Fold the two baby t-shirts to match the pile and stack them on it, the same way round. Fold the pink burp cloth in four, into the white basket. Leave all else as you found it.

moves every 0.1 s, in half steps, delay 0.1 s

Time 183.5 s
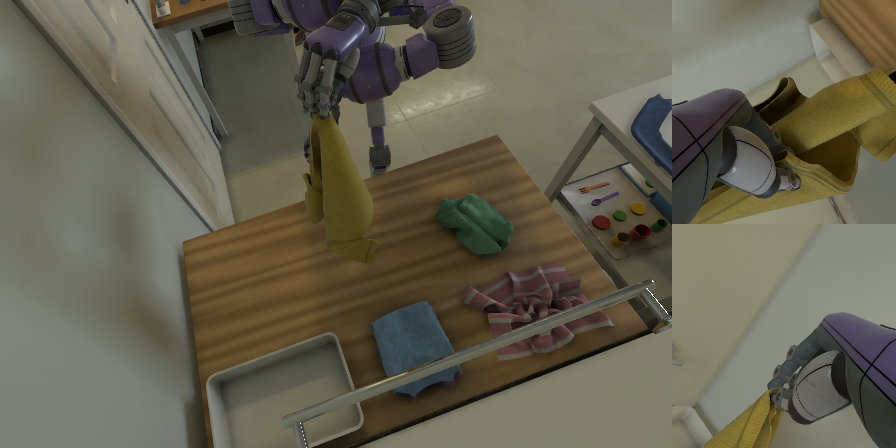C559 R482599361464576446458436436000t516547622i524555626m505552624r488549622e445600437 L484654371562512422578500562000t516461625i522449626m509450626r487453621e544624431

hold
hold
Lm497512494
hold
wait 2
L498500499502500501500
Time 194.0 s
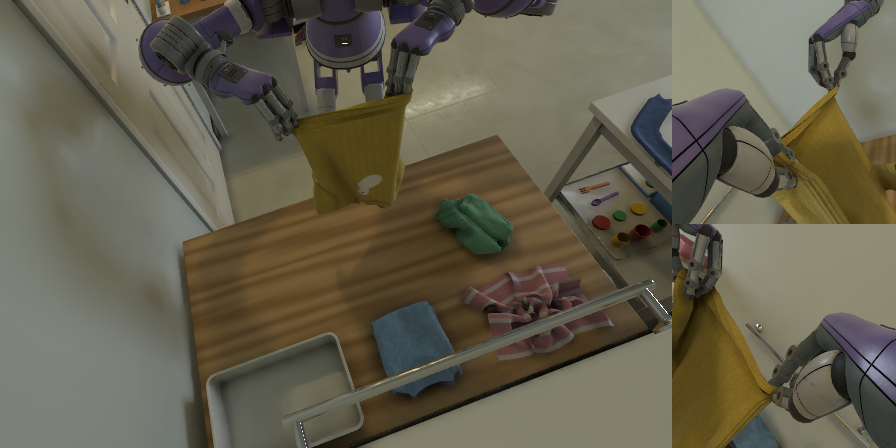C559 R462619373543586472572449453000t516548621i525555626m504552624r488548622e386629446 L512619390467586462556551565000t514458625i522449626m502452626r487451622e596624463

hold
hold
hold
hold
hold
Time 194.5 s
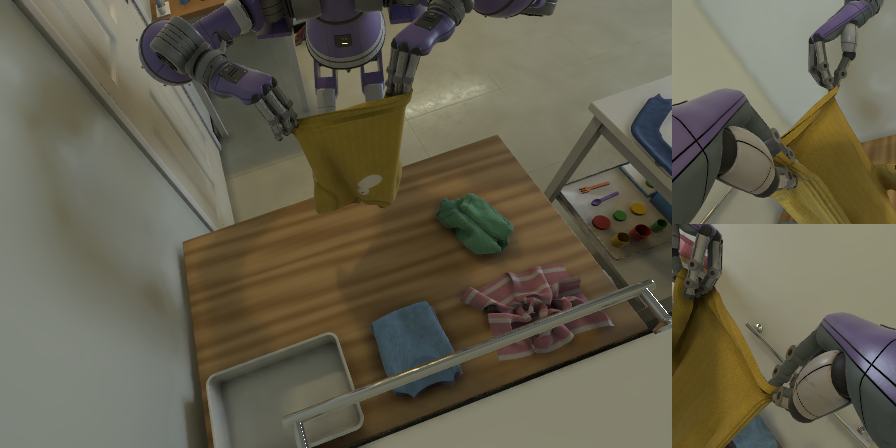C559 R462619373543586472572449453000t516548621i525555626m504552624r488548622e386629446 L512619390467586462556551565000t514458625i522449626m502452626r487451622e596624463

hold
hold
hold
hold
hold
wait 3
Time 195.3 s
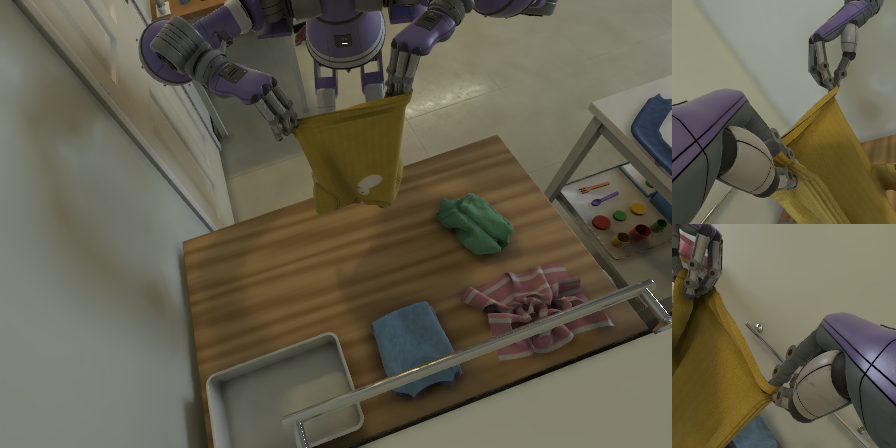C559 R462619373543586472572449453000t516548621i525555626m504552624r488548622e386629446 L512619390467586462556551565000t514458625i522449626m502452626r487451622e596624463

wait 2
R495502503 L502500501501500498500
R496502507501500502500 L498500506501506498500e501496502
R494504513501500504500 L495502511501510498500e503494505
R493504517501498504500 L495502517501514498500e501500502
R491504524501498502500 L492502527500518500500e505506506
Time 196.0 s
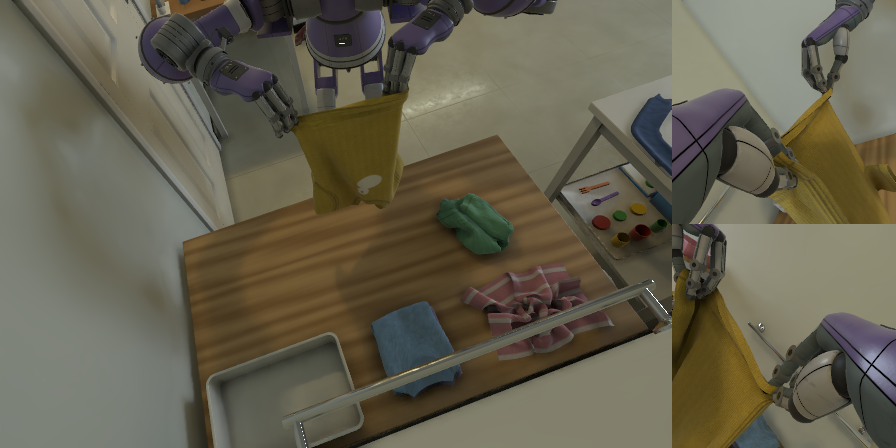C559 R462619375542587472573450453000t516548621i525555626m504552624r488548622e385628447 L511619392465587464561550562000t514458625i522449626m502452626r487452622e596623463

R489504530502496501500 L492500533500520500500
R485504535 L492502539500520500500
R485504537502496501500 L492504541501522498500
R485504537 L492504541500520500500
R484506539501496502500 L490506541500518500500
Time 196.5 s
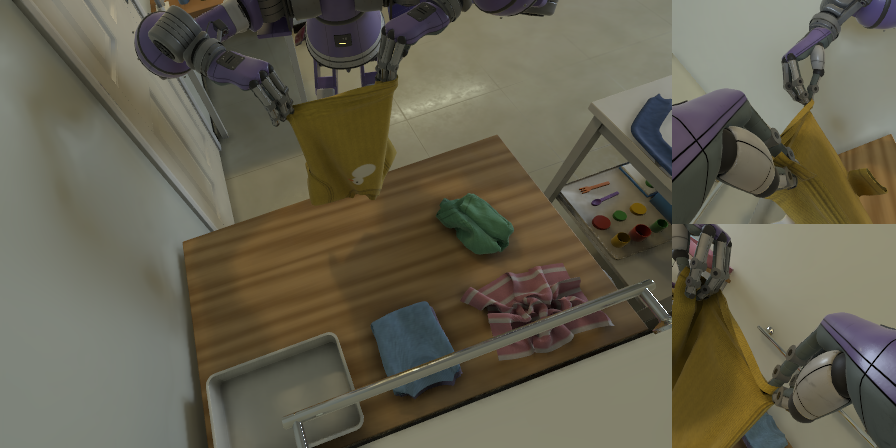C559 R459619383543587474574450455000t516548621i525555626m504552624r488548622e381630451 L508619402459587472572550549000t514458625i522449626m502452626r487453621e597625465

R484506539499496502500 L489506543500518500500
R484506539500494500500 L489508543501516498500
R483512541502494501500 L489512543502514499500
R483516543502494501500 L489514543502514499500
R483518541502494501500 L489516543500514500500
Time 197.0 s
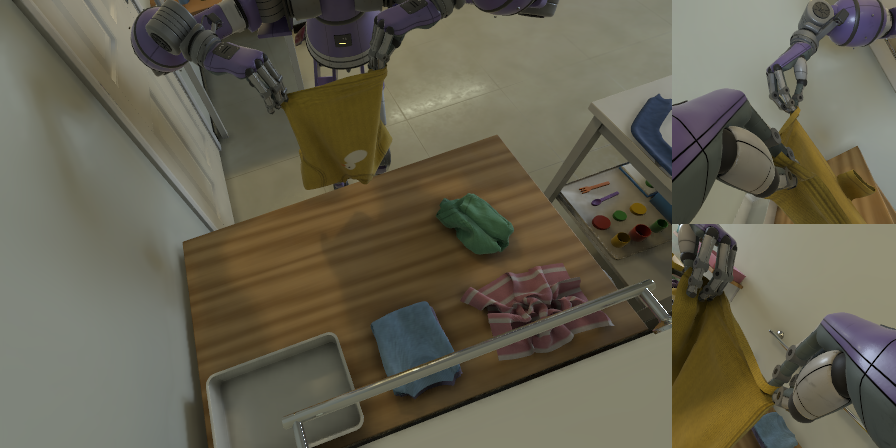C559 R455621394544587476576450459000t516548621i525555626m504552624r488548622e374632458 L504621413455587478578550538000t514458625i522449626m502452626r487453621e599627467

R486520538502492501500 L488520538500512500500
R488524532 L490524533500508500500e508502515
R491526524501496502500 L492526525500506500500
R492530519 L496530520
R495530511 L498532512
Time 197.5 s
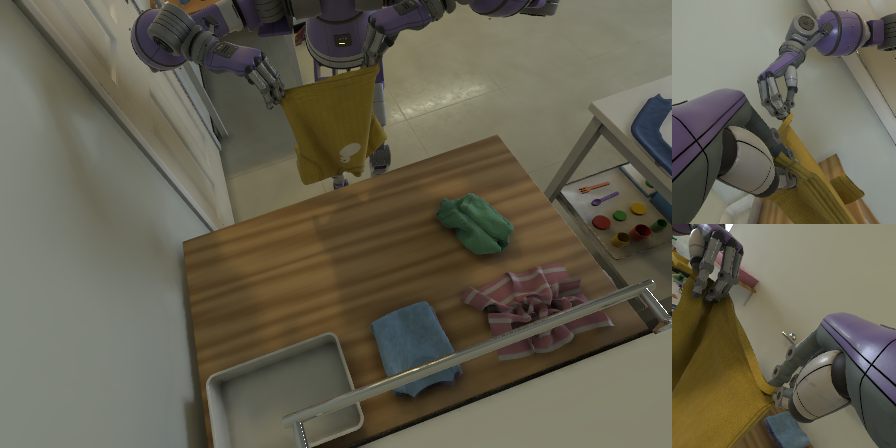C559 R452627402544587478578450462000t516548621i525555626m504552624r488548622e369635466 L502627422453587482581550531000t514458625i522449626m502452626r487453621e601629471

R496528505 L498526506
R497520503 L499520502
R499512502 L500512500
hold
hold
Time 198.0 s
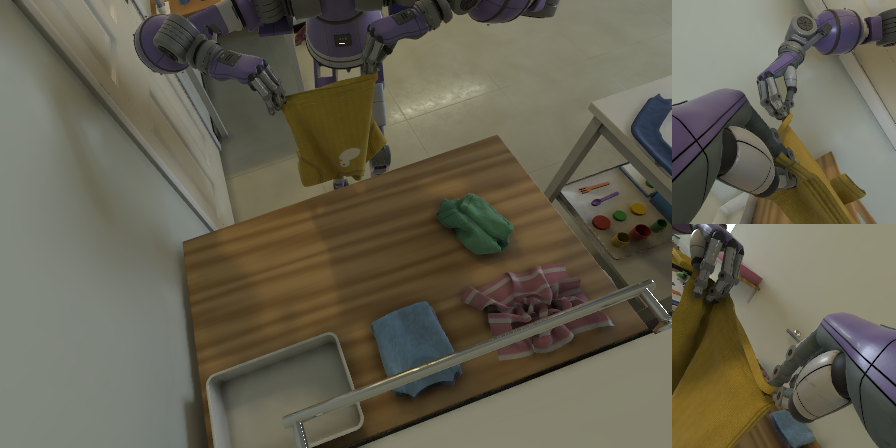C559 R452632404544587478578451462000t516548621i525555626m504552624r488548622e367637469 L501632423453587482581550531000t514458625i522449626m502452626r487453621e602631473

hold
hold
hold
hold
hold
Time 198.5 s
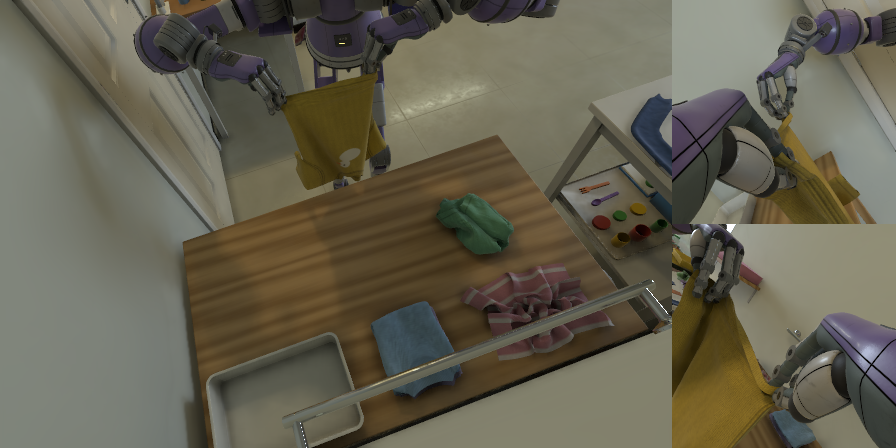C559 R452632404544587478578451462000t516548621i525555626m504552624r488548622e367637469 L501632423453587482581550531000t514458625i522449626m502452626r487453621e602631473

hold
hold
hold
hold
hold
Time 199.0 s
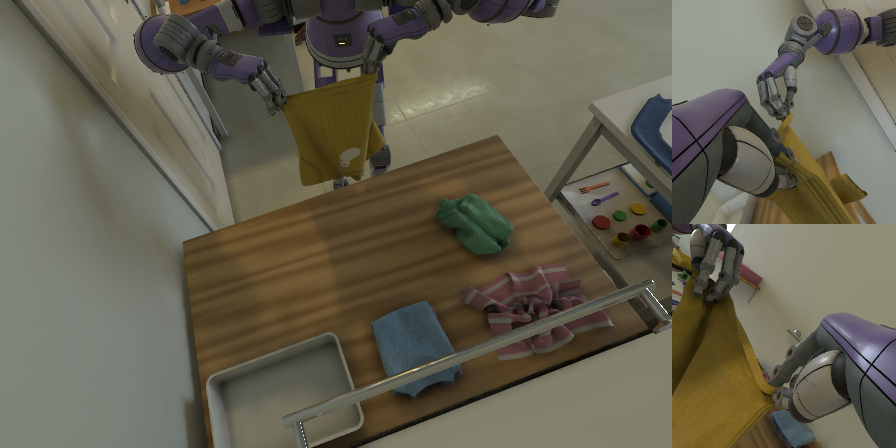C559 R452632404544587478578451462000t516548621i525555626m504552624r488548622e367637469 L501632423453587482581550531000t514458625i522449626m502452626r487453621e602631473

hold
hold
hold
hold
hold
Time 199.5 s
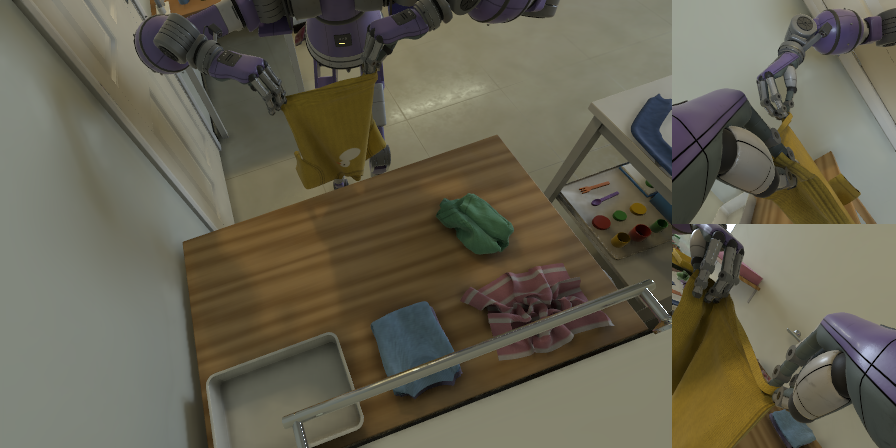C559 R452632404544587478578451462000t516548621i525555626m504552624r488548622e367637469 L501632423453587482581550531000t514458625i522449626m502452626r487453621e602631473

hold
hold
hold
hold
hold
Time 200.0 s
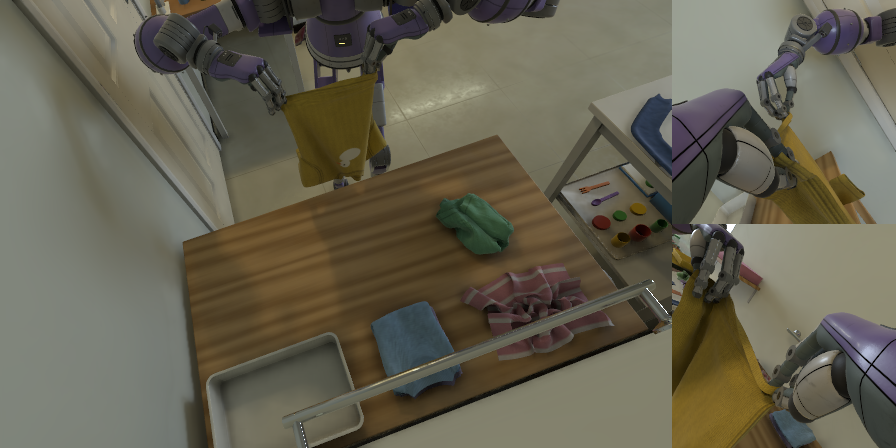C559 R452632404544587478578451462000t516548621i525555626m504552624r488548622e367637469 L501632423453587482581550531000t514458625i522449626m502452626r487453621e602631473

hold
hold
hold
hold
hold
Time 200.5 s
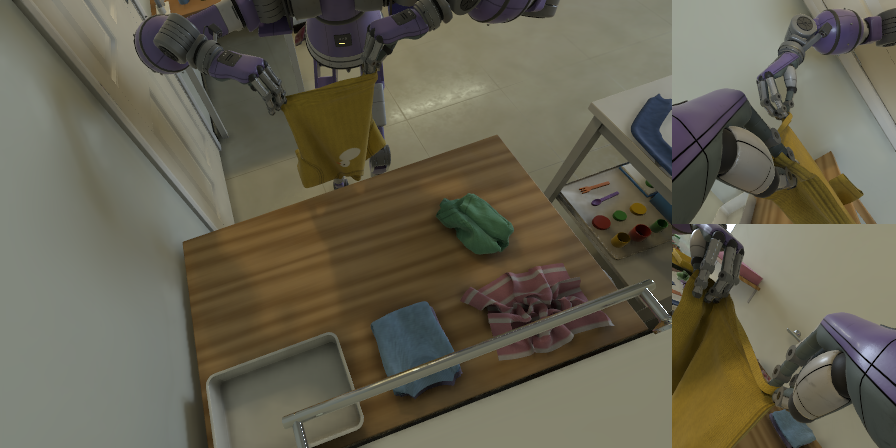C559 R452632404544587478578451462000t516548621i525555626m504552624r488548622e367637469 L501632423453587482581550531000t514458625i522449626m502452626r487453621e602631473

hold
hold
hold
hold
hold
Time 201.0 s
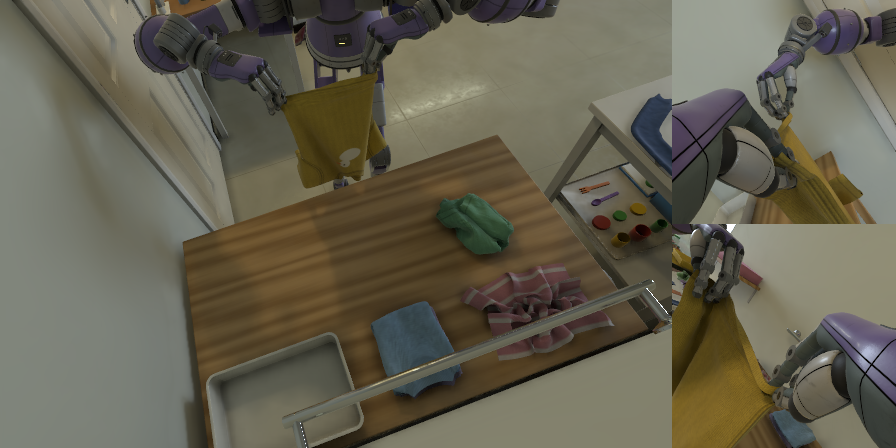C559 R452632404544587478578451462000t516548621i525555626m504552624r488548622e367637469 L501632423453587482581550531000t514458625i522449626m502452626r487453621e602631473

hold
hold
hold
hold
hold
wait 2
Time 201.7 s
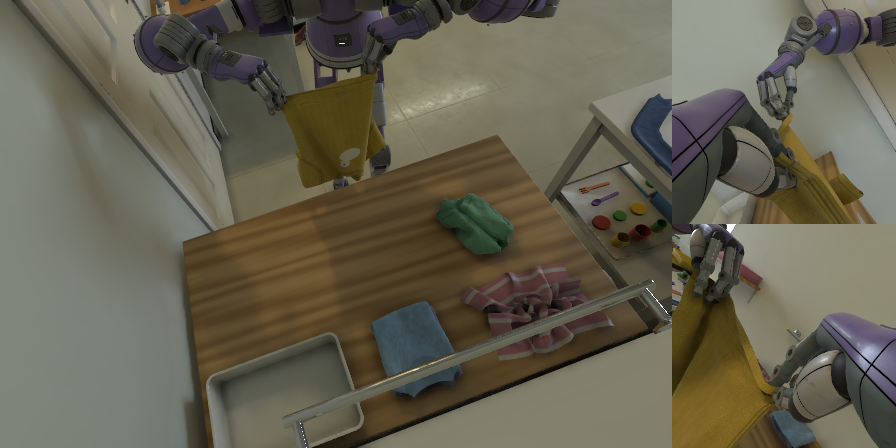C559 R452632404544587478578451462000t516548621i525555626m504552624r488548622e367637469 L501632423453587482581550531000t514458625i522449626m502452626r487453621e602631473

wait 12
R500508500 L501510498501500498500
R501516498 L501518498
R501528496501500502500e496500507 L499528498501500496500
R503536497503500503500 L497534495
R504540495503500503500 L498542493502500494500
R504548493503500505500 L500548494502500494500
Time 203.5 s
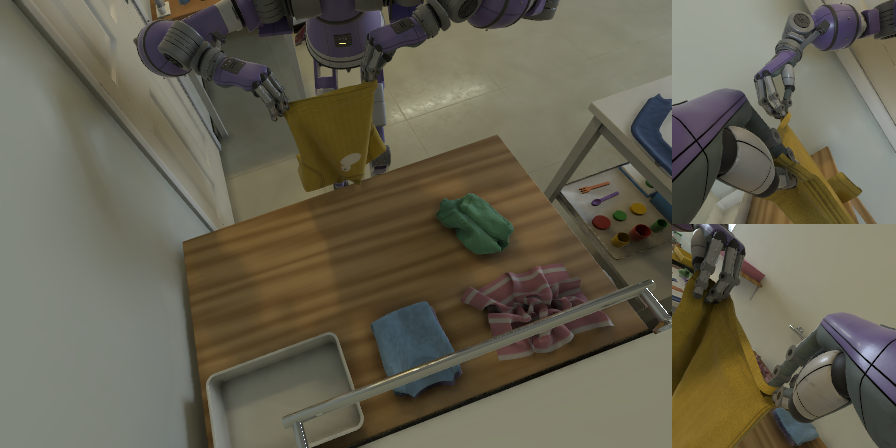C559 R452638403543588479579452462000t516548621i525555626m504552624r488548622e367638470 L501638422455588483582548531000t514458625i522449626m502452626r487454621e602633472

R504548493502500507500 L500548494500500494500
R504548493502500507500 L502548492502500492500
R505548491504500507500 L503548490502500492500
R503550490504500507500 L503550490502500492500e497504497
R503550489504500507500 L501550490502500492500
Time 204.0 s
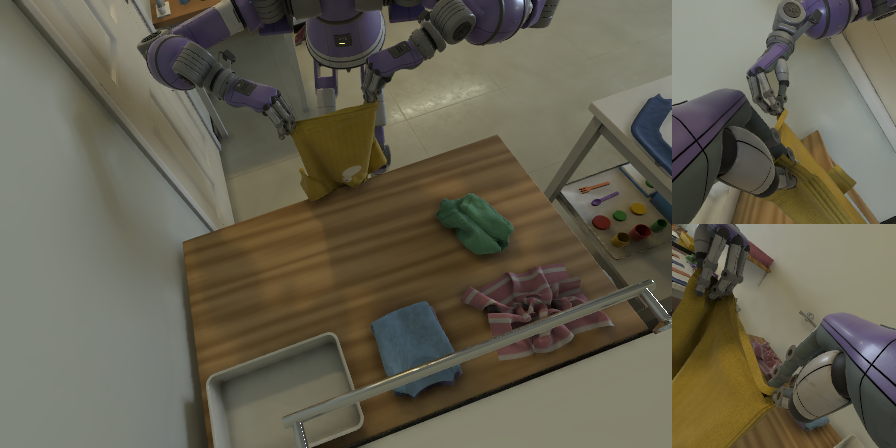C559 R454651401538591482582458461000t516548621i525555626m504552624r488548622e368642469 L501651420460591485585542532000t514458625i522449626m502452626r487454621e601636472

R505548489504500507500 L503546489502500492500
R505544485504500507500 L504544487502500492500
R505540483502500507500 L505540483502500492500
R507538477503500505500 L507538477502500494500
R509534471503502505500 L509536471502498494500
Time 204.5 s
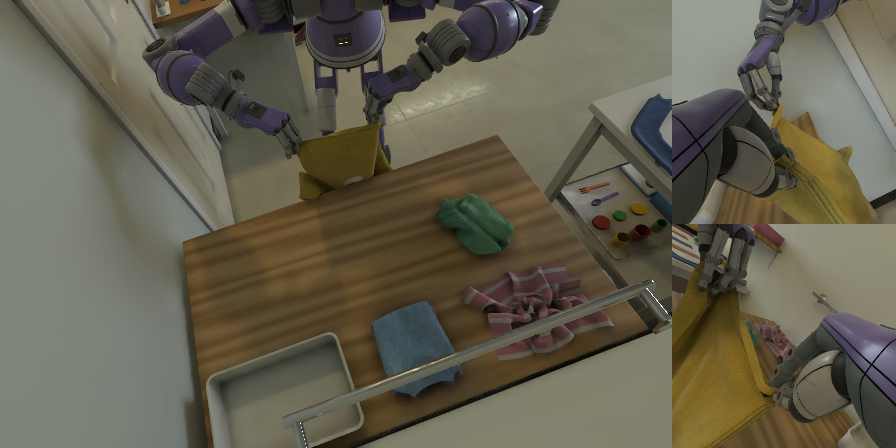C559 R455662398533593484584464460000t516548621i525555626m504552624r488548622e370645466 L502662417466593487588536532000t514458624i522449626m502452626r487454621e600639470

R512534466503502505500 L510534466502498494500
R513534464501502504500 L511532464501500496500
R512532462501502504500e524506470 L514530462501500496500
R512528462501502504500e523504472 L514530462501500496500
R512526462501500504500e525506472 L514528462501498496500
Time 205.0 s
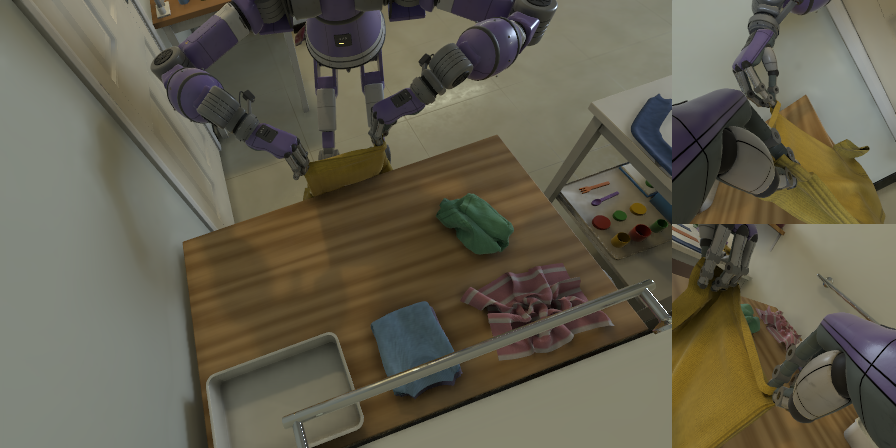C559 R458671389529595486585468458000t516548621i525555626m504552624r488548622e376648459 L505671408470595489589532533000t514458624i522449626m502452626r487454621e598642466

R512528462501500504500 L512528460502498494500
R512526460503502505500 L512526460
R512526460 L512524460501500496500
R514524460501502504500 L514524460500500494500e485502481
R514522460501502504500 L512522460e485500481
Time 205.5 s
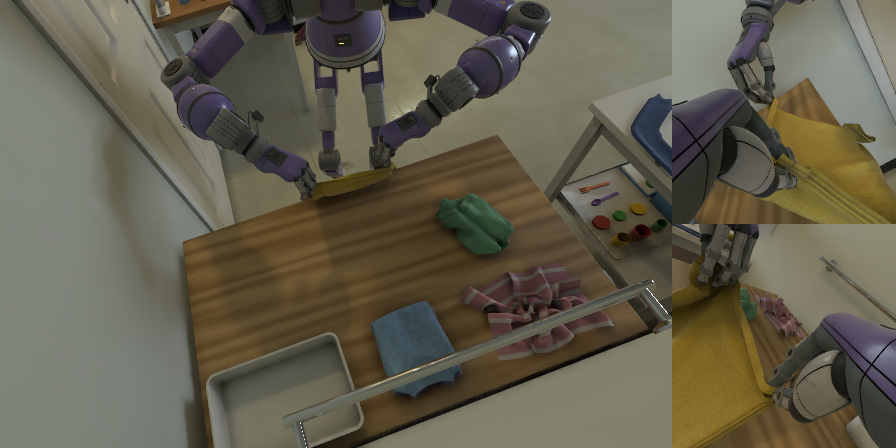C559 R461679377525596488585472456000t516548621i525555626m504553624r488548622e385651449 L509679397474596491590528533000t514458624i522449626m502452626r487454621e593645460

R513520458501502504500 L513520458501498496500
R513522458501500504500 L513522458501498496500
R513522458501500504500 L515522458501500496500
R513522458501502504500 L515522458501500496500
R513520458 L513520458501500496500
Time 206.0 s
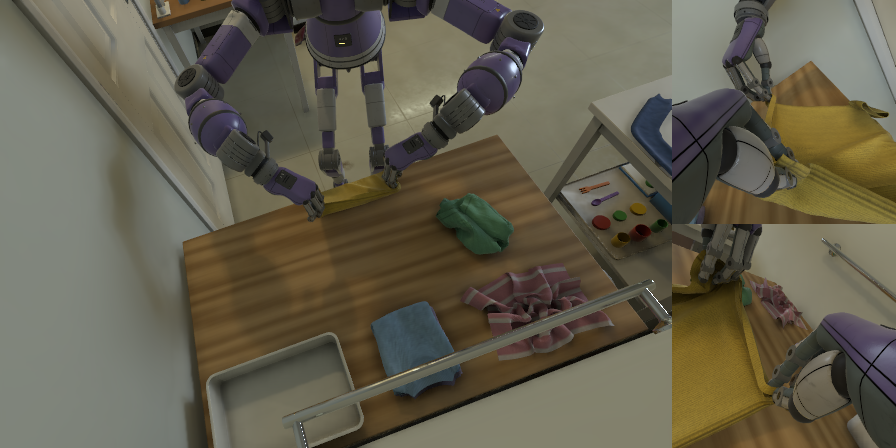C559 R465685367522597489586476456000t516548621i525555626m504553624r488548622e394652443 L512685387477597492591524534000t514458624i522449626m502452626r487454621e589647456

R513520458501504502500 L513520458499498496500
R513520458501504502500 L515520458499498496500
R513520458 L515520458
R514518460499502504500 L512518460501500498500
R510516467499504504500 L510516466
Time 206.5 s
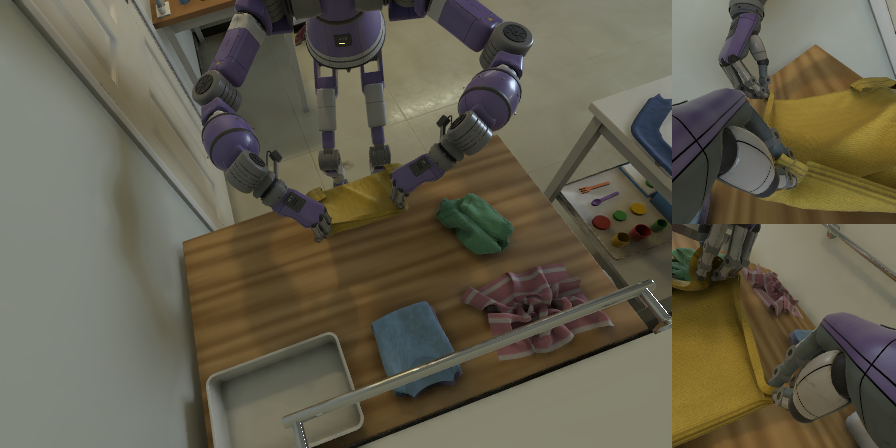C559 R468690356520598490586478453000t516548621i525555626m504553624r488548622e407652437 L516690376480598492592522534000t513458624i522449626m502452626r487454621e582650450

R508510475 L508510475
R505508483500502500500 L507508483499498498500
hold
hold
R498500499499500502500 L500498500
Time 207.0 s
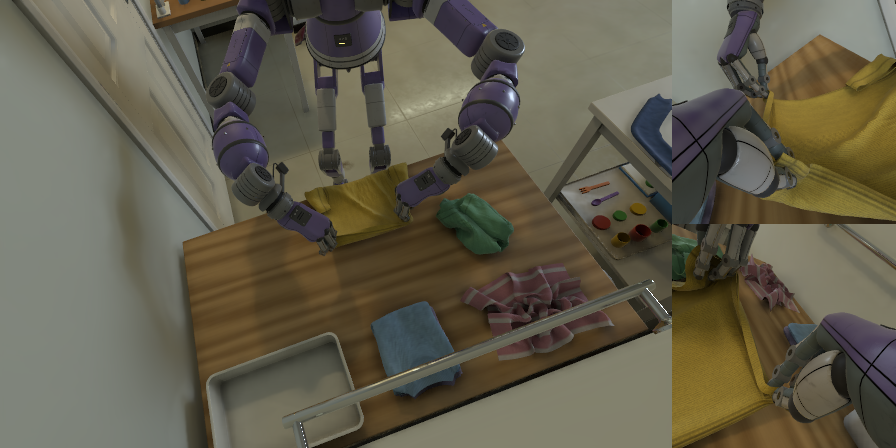C559 R471693351519598490585479452000t516548621i525555626m504553624r488548622e415652434 L518693370481598493592520534000t513458624i522449626m502452626r487454621e577651446

hold
hold
hold
L500500500
R498498501 L499500502 B501500501
R496500505 L497500503500502500500 B502499502
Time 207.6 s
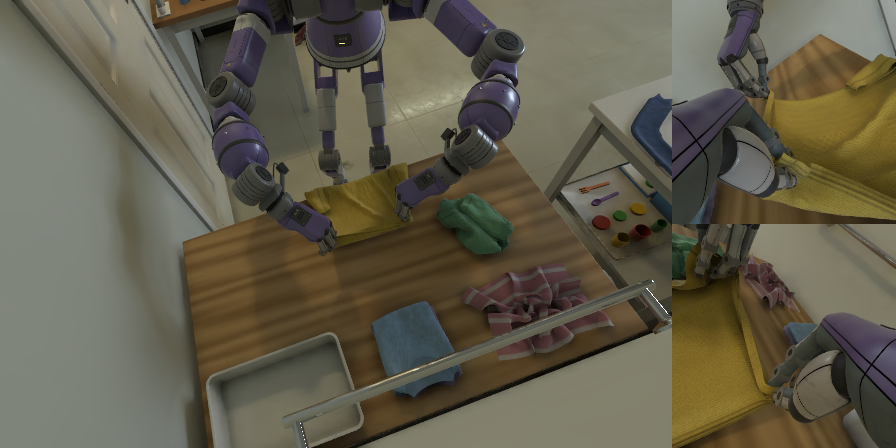C559 R470693350518598490585479452000t516548621i525555626m504553624r488548622e415652434 L518693370481598493592520534000t513458624i522449626m502452626r487454621e577651446

R494500506500502500500 L496500505 B504499503
R491502510 L494500506e506492502 B505498504
R490500512500502500500 L493500508 B506498505
R489500515500502500500e470498510 L493500510500502500500 B506498506
R487500517500504500500 L490500514500504500500 B507497507
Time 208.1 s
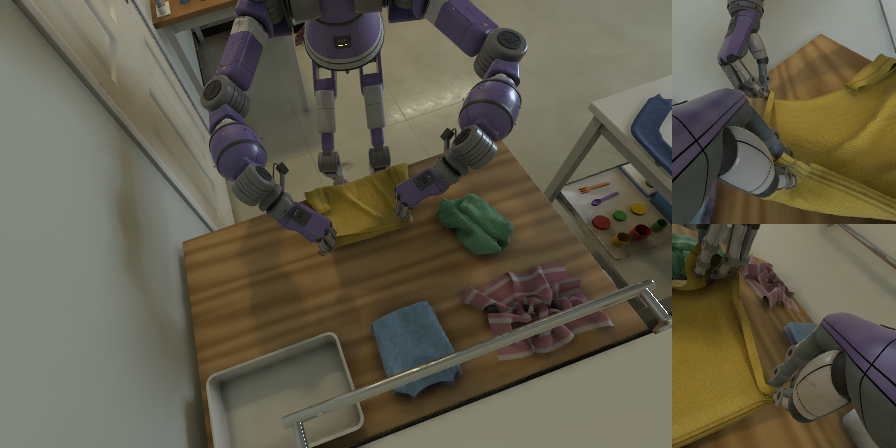C559 R470693350518598490585479452000t516548621i525555626m504553624r488548622e412653432 L518693369481598492592520534000t513458624i522449626m502452626r487454621e579650446

R486500519 L490502514500504500500 B509497508
R485500521500504500500 L487500515 B510497509
R483500522500504500500 L487500515500504500500 B511496510
R482500526502504501500 L488500517500504500500 B511496510
R479500527502504501500 L485500521500504500500 B512496511
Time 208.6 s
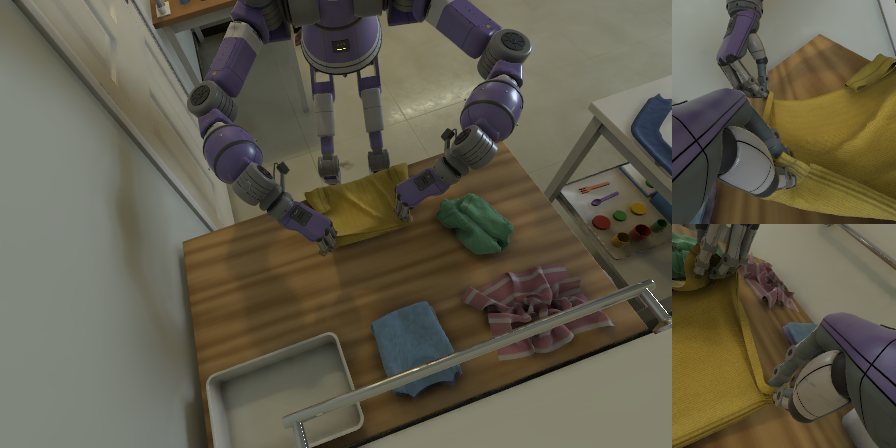C559 R470693350518598489585479451000t516548621i525555626m504553624r488548622e404653429 L518693370481598492592520534000t513458624i522449626m502452626r487454621e581650445

R479500529500504500500 L483500522500504500500 B513496511
R481500530500504500500 L483500522502504501500 B514495512
R476500530500506500500 L482500524502506501500 B515495513
R476500532500506500500 L482500524500506500500 B515495514
R477502535502504501500 L480500523500506500500 B515495514
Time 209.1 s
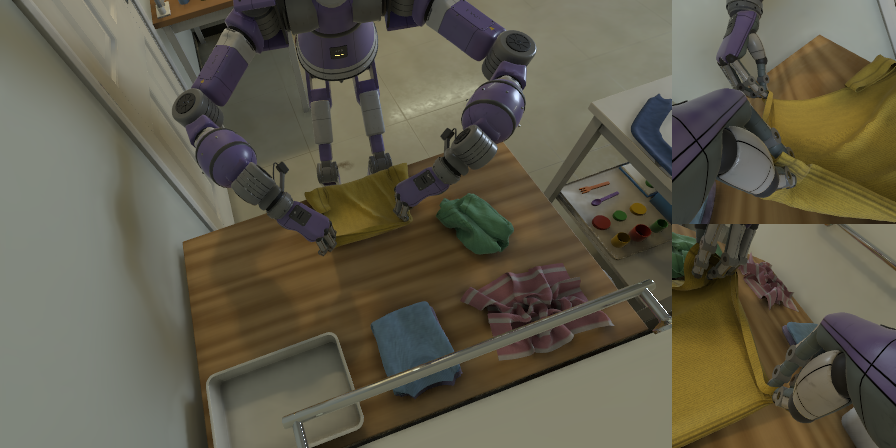C559 R470693350518598489585479451000t516548621i525555626m504553624r488548622e395653423 L517693370481598493592520534000t513457624i522449626m502452626r487454621e583651444

R476500537500504500500 L482500526500506500500 B516495514
R475500534500506500500e461492526 L480500523500506500500 B516495514
R475500534500506500500e461488526 L480500523500504500500 B516494514
R474500536502506501500 L480500525500504500500 B516494515
R473500536502506501500 L479500527500506500500 B517494515
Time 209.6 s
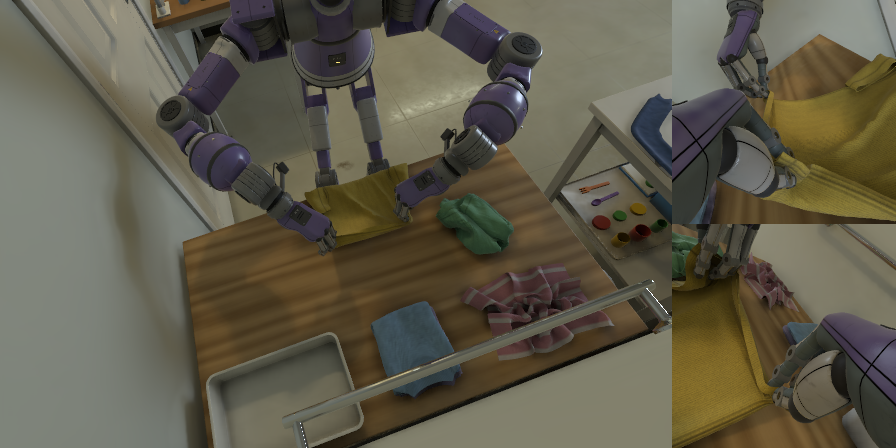C559 R470693351518598489585479451000t516548621i525555626m504553624r488548622e387652417 L517693370481598492592520534000t513457624i522449626m502452626r487454621e586651442

R474500536500506500500 L479500527502506501500 B517495515
R477500535500506500500 L482500526502506501500 B516495515
R476500537500506500500 L482500526500506500500e505494504 B516495514
R474500536 L479498527500506500500 B516494514
R475502534502504501500 L480498523500506500500 B516494514
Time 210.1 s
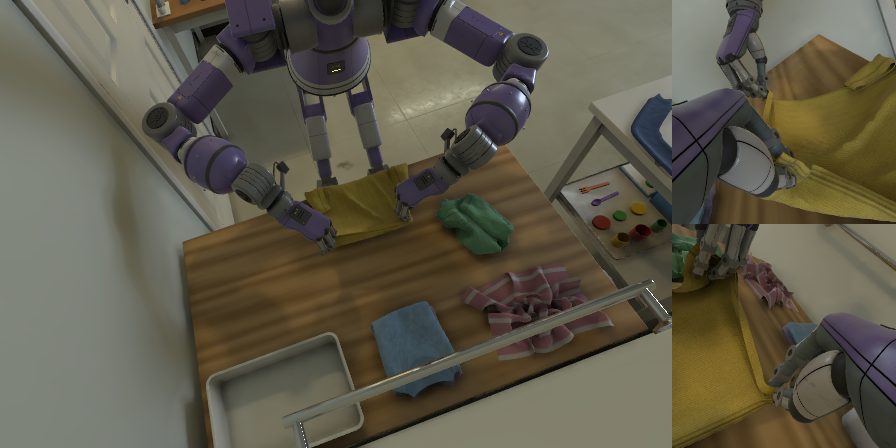C559 R470693351518598489585479451000t516548621i525555626m504553624r488548622e381651410 L518693370481598493592520534000t513457624i522449626m502452626r487454621e589651441

R476500530502506501500 L481500521500504500500 B515495514
R478498531500506500500 L482500524500504500500 B514495513
R480500532500504500500 L484500524500506500500 B514495513
R479502529500504500500 L483500520 B514496512
R479500527502504501500 L484500518500504500500 B513496511
